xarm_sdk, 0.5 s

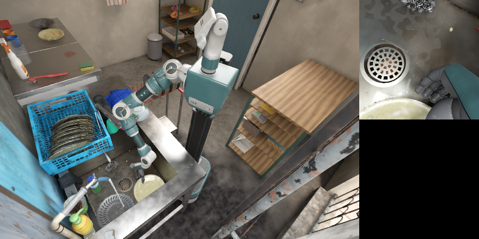R 390 -183 45, 42 33 -85, -29 -83 -47, 52, tips 15 13 124, 21 81 125, 4 81 125, -13 81 121, -28 83 109. Base. Camera 771 194 1251, -61 -26 -75, -48 87 9
arm.set_servo_cartesian([389.9, -183.4, 44.8, -150.9, -14.5, -27.1])
arm.set_gripper_position(464)
arm.move_thumb(15.2, 13.3, 124.4)
arm.move_index(21.1, 80.6, 125.4)
arm.move_middle(4.3, 80.9, 124.9)
arm.move_ring(-12.5, 80.5, 121.2)
arm.move_little(-27.6, 83.0, 109.2)
base.move(0.0, 0.0, 0.0)

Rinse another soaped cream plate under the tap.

arm.set_servo_cartesian([390.3, -181.8, 35.3, -150.9, -14.4, -27.0])
arm.set_gripper_position(467)
arm.move_thumb(15.2, 13.2, 124.4)
arm.move_index(21.1, 80.4, 125.3)
arm.move_middle(4.3, 80.7, 124.9)
arm.move_ring(-12.5, 80.4, 121.2)
arm.move_little(-27.5, 82.9, 109.2)
base.move(0.2, 0.1, 0.0)
